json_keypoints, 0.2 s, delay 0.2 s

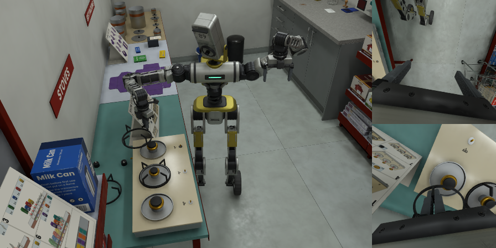R 366 -394 224, 0 -1 -100, 63 78 -1, 5. L 330 310 490, 0 0 -100, 0 100 0, 110. Base. Camera 1722 -16 1285, -79 -9 -61, -6 100 -6
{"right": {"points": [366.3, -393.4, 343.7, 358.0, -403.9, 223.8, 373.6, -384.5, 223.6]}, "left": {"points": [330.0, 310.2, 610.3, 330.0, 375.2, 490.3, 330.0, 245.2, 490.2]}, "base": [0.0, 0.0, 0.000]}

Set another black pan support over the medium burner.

{"right": {"points": [352.6, -325.9, 305.3, 346.7, -334.5, 185.3, 357.9, -317.9, 185.2]}, "left": {"points": [329.6, 310.4, 610.3, 329.6, 375.3, 490.3, 329.7, 245.3, 490.3]}, "base": [-0.1, 0.0, 0.000]}
